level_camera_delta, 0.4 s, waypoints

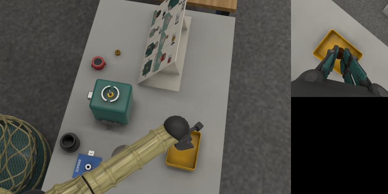R 162 1177 300, 26 96 4, 16 0 -99, 17. Camera 1275, 0 92 39, 100 0 0

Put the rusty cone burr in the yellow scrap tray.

R500518500500500500494
